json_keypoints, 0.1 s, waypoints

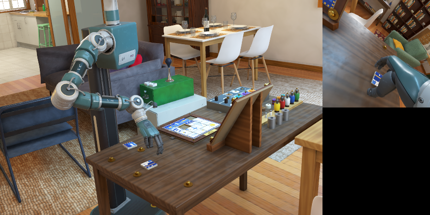R 407 -215 842, 0 0 -100, 96 -29 0, 70, tips 15 4 125, 23 89 125, 6 89 125, -10 41 65, -21 39 59. Base. Camera 1354 -1438 1605, -55 76 -34, 82 56 -7
{"arm": {"points": [407.5, -214.9, 961.8, 364.4, -201.7, 841.8, 450.6, -228.2, 841.8], "thumb": [14.7, 3.9, 124.5], "index": [23.3, 89.2, 125.3], "middle": [6.1, 89.1, 125.4], "ring": [-9.8, 40.6, 65.4], "little": [-21.1, 38.7, 59.4]}, "base": [0.0, 0.0, 0.000]}

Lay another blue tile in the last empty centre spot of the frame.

{"arm": {"points": [413.8, -266.5, 946.9, 370.5, -252.8, 827.0, 456.5, -280.3, 826.8], "index": [23.3, 89.4, 125.3], "middle": [6.1, 89.0, 125.4], "ring": [-9.8, 40.9, 65.0], "little": [-20.7, 38.5, 59.7]}, "base": [0.1, -0.1, 0.000]}
